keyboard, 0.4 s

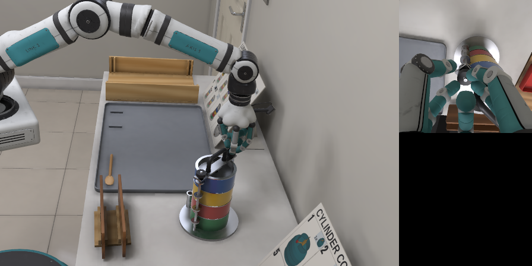R 167 762 1151, 0 100 0, -64 0 -77, 32, tips 0 -34 147, 15 -5 147, 10 12 146, 13 -17 93, -16 -4 147. Base. Camera 997, 5 53 85, 100 -9 0

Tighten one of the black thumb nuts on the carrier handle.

> a6 r37 s7 q16 little 1 -1 0
